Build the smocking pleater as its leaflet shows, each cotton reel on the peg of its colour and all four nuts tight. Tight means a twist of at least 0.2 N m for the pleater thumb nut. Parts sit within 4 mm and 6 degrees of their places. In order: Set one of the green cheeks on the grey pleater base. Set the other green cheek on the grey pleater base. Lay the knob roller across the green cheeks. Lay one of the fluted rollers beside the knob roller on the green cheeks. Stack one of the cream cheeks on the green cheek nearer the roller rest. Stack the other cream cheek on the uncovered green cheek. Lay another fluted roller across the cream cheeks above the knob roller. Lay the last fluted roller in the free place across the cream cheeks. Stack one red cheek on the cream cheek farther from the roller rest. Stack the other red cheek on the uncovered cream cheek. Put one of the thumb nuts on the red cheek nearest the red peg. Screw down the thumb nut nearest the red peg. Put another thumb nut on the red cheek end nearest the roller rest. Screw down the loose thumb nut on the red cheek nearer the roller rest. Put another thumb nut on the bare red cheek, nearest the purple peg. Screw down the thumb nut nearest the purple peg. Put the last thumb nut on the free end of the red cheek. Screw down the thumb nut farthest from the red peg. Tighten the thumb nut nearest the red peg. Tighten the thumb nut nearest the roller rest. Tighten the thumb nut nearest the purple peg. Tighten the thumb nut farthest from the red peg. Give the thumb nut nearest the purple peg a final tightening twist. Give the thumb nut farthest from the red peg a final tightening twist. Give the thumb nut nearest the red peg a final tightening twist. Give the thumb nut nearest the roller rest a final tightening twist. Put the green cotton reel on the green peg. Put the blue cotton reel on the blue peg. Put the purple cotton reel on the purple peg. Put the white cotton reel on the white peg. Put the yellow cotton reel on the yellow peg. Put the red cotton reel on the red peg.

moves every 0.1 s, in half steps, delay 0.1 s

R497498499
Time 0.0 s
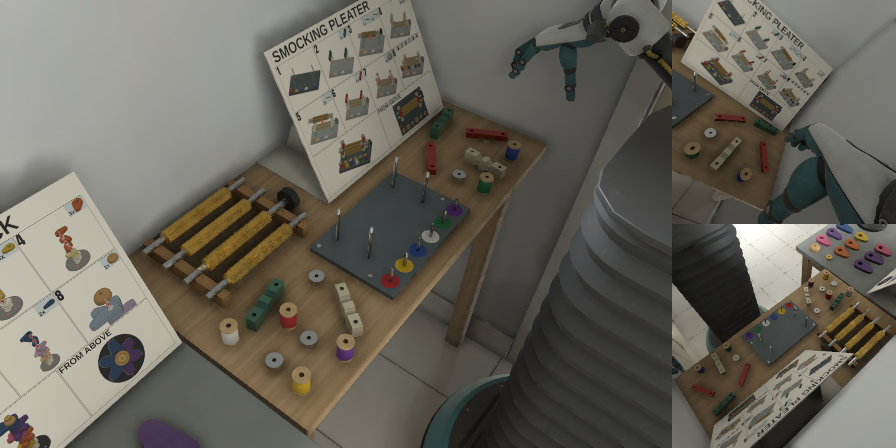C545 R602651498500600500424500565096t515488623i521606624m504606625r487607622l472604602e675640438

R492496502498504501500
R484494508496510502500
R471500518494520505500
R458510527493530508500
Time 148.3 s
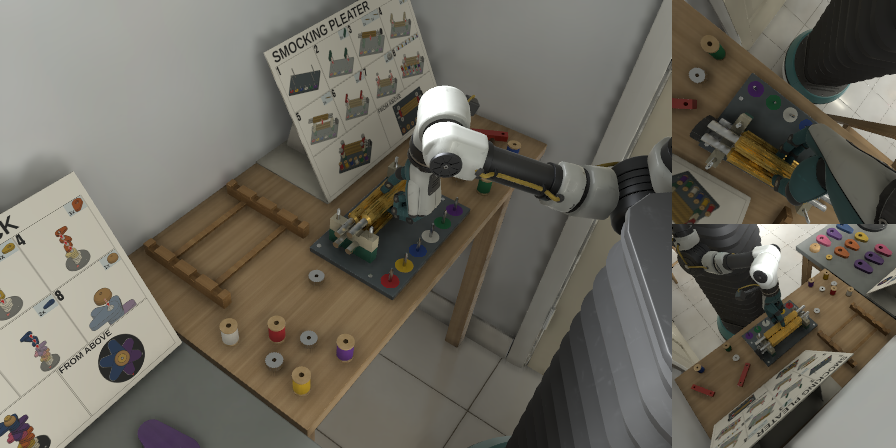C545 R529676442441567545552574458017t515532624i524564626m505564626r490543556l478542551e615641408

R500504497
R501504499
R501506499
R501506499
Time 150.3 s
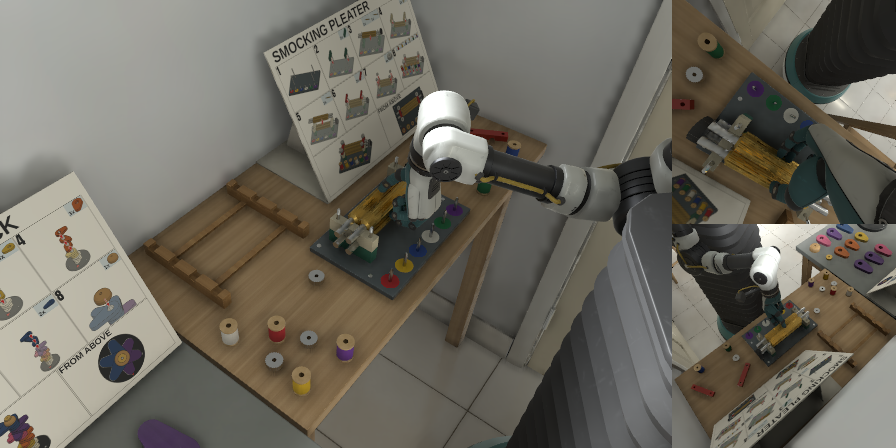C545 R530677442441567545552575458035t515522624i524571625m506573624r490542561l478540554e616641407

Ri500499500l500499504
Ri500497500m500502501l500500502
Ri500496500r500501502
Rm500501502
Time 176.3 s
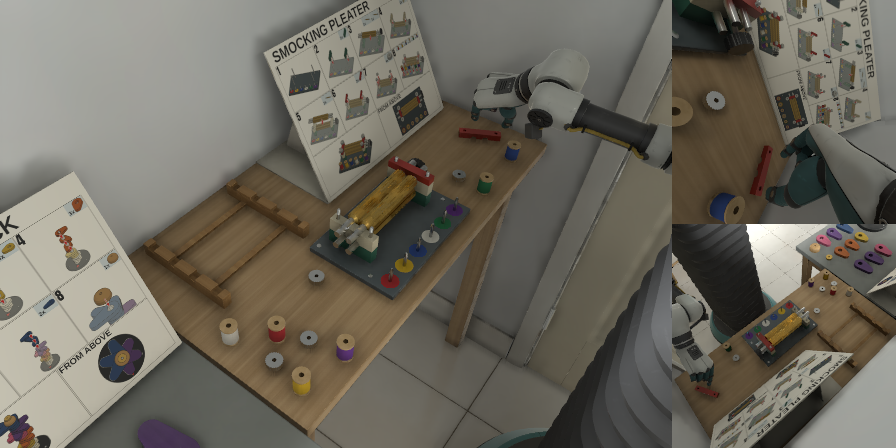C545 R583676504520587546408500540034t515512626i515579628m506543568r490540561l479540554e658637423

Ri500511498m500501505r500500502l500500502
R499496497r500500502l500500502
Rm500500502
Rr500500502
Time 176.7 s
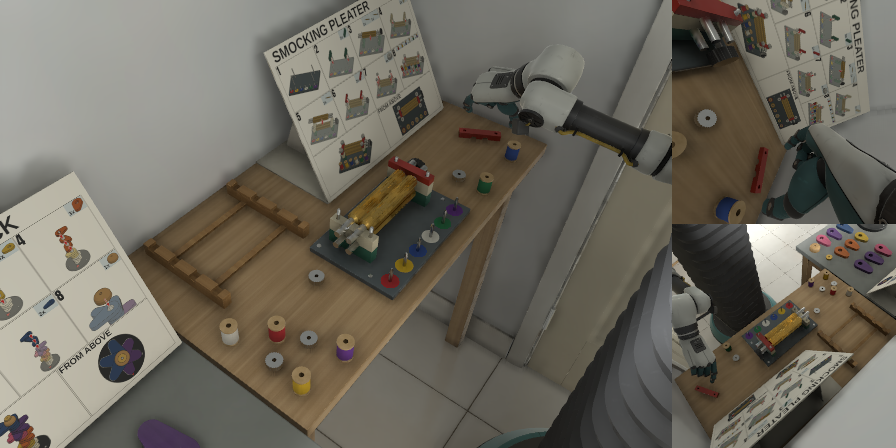C545 R582672501524587544413500549053t515500624i515593625m506544574r490540565l478540558e653638419

R500494500500498500500t500493500i500507500l500500501
R501486507497494501500t500488499i500512499
R504482517495484502500
R505494530490472504500i500505499
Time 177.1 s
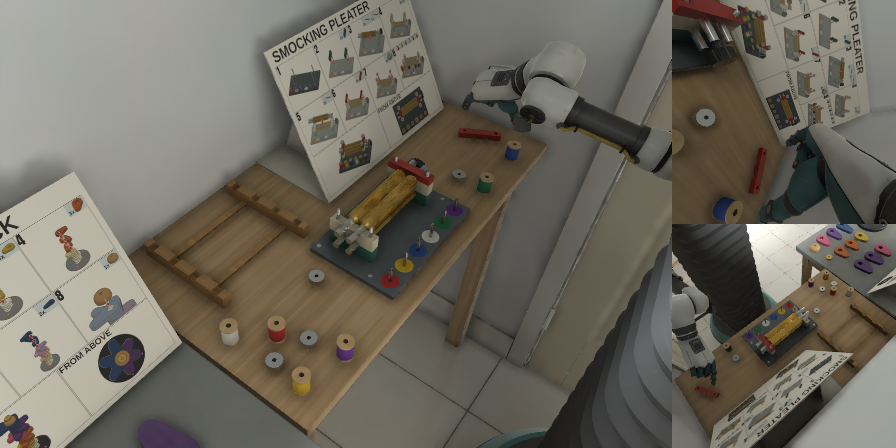C545 R582671502523587543411500546067t515491624i515603624m506543574r490540566l478540559e653638420

R507512540484462506500
R506524546482460506500
R507526544485462504500
R505526535488470503500
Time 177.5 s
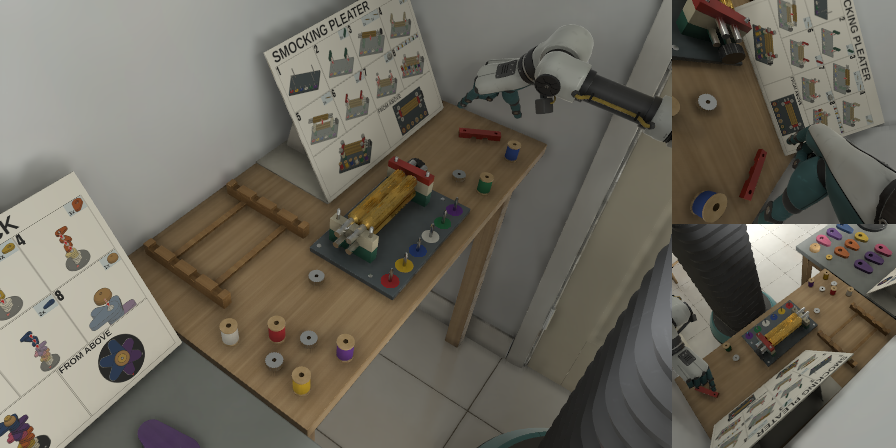C545 R583674510510592538403501523071t515488623i515604624m506543574r490540566l478540559e660632432

R501522522492478503500
R500516511495488502500
R501512503
hold
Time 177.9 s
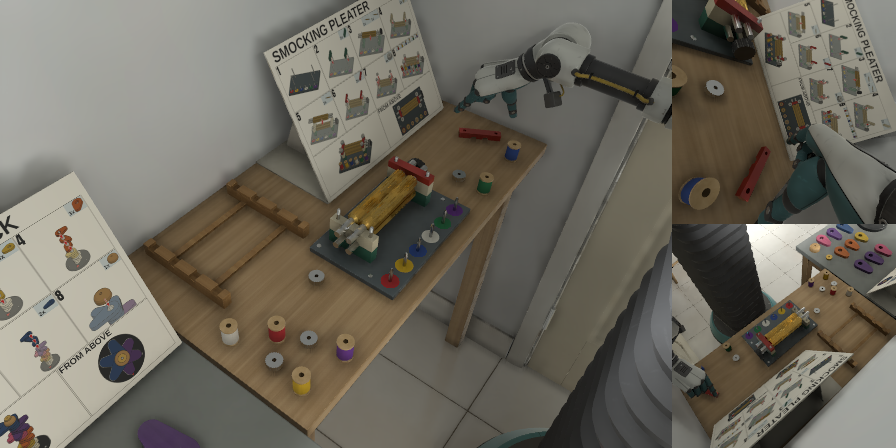C545 R583679515504594534400500510071t515488623i515604624m506543574r490540566l478540559e659628439

hold
hold
R500512496
R500530496
R500546496
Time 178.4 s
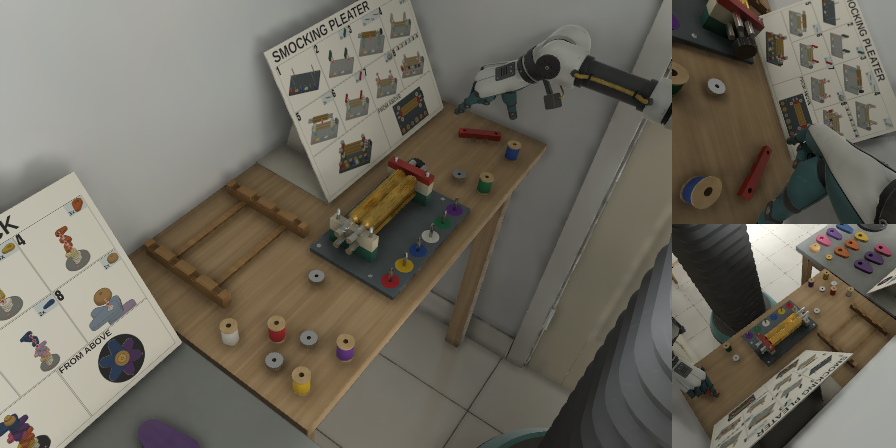C545 R583681515504594534401500510071t515488623i515604624m506543574r490540566l478540559e659628438

R501552498
R501544498
R502530496
R499510497
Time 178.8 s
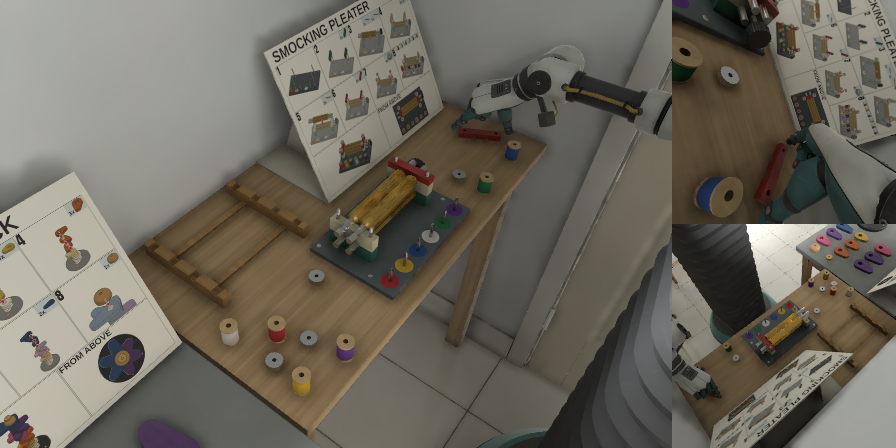C545 R583691514504594534401500510071t515488623i515604624m506543574r490540566l478540559e655629436

hold
R499496497
Rt500505501i500494501
Rt500511501i500489501
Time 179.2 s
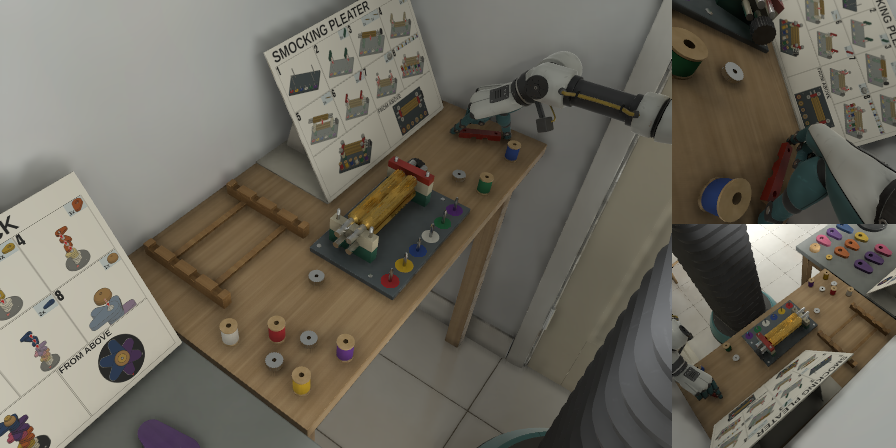C545 R583693514504594534401500510071t515488623i515604624m506543574r490540566l478540559e654629436

Rt500508501i500494501
Rt500504501i501500500
Rt500509502i501492502m500500498r500501498l501500499
Rt500517503i501483503m500500497r500500497l501500497
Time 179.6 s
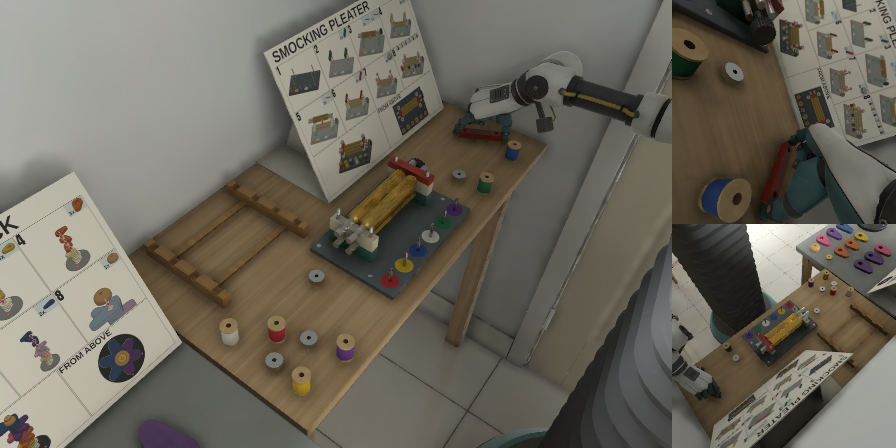C545 R583693514504594534401500510061t515495624i515599625m506543574r490540566l478540559e654629436

Rt501520502i501479503m500500497r500500497
R501498498t501521501i501478502m500500497r500500497
Rm500500497r500500497l500500498
Ri501480502m500500497r500500497l501501498
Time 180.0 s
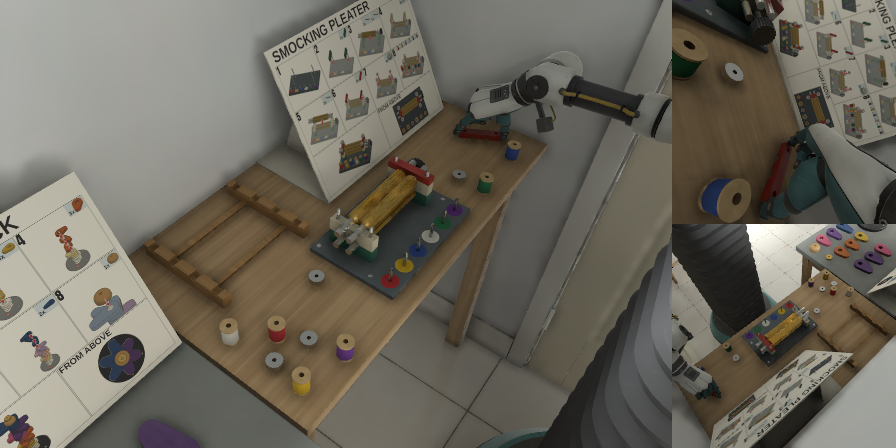C545 R583693514503594534401500510059t515497625i515597626m506543570r490540562l479540556e654629436

Rm500500497r500500497l501501498
Rm500500497r500500497l500501498
R502490496500502500500
R500474496498506499500m500500497r500501498l500500498
R498454490499514497500i500479502l500501498
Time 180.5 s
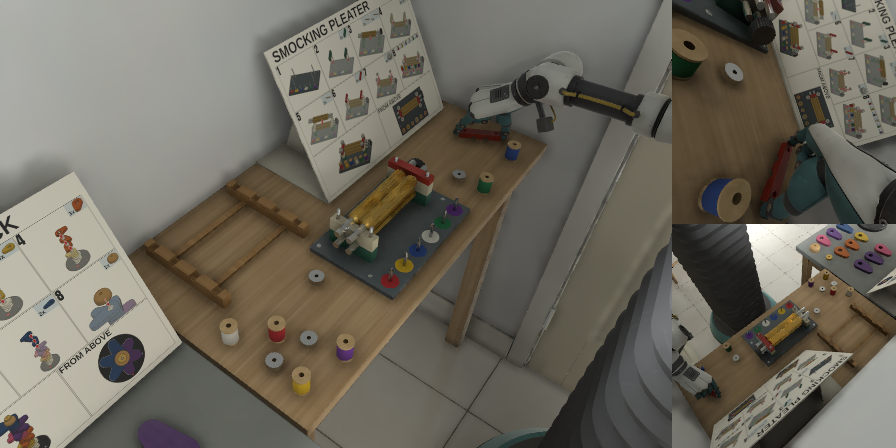C545 R583692514504594534401500511058t515497625i515597626m506544566r490540559l479541553e654629436

R496440483500528496500
R497438477500538496500m500501499r499501499
R494438473500544496500
R494442473498546495500
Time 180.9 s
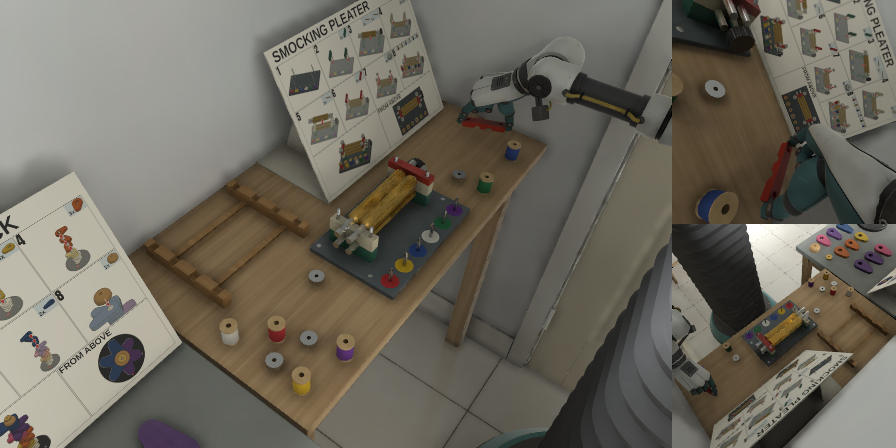C545 R583683512511594532404502527059t515497625i515597626m506544564r490541557l478542551e656631434

R494446473498548495500m500501499r500501499
R495448476498546495500
R495450476496544494500
R496454479496540494500
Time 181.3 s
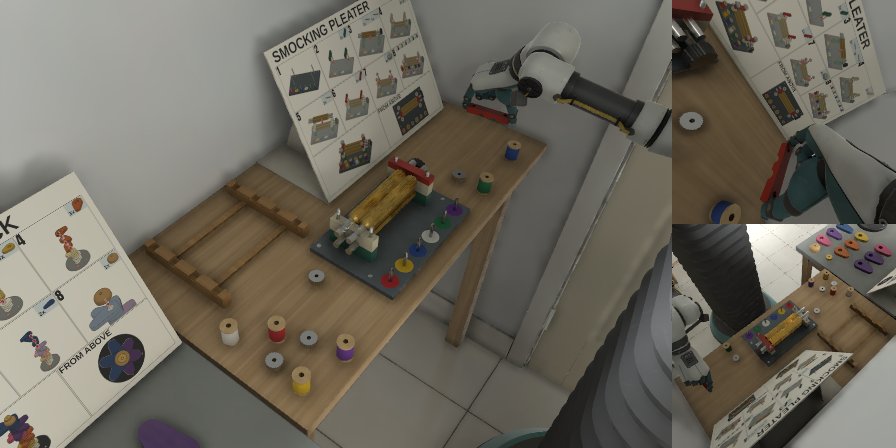C545 R583673507523594525417506555059t515497625i515597626m506545563r490542556l478542551e651634429

R497462481497534497500
R498472484499526497500
R498478488499518497500
R499486493499512497500
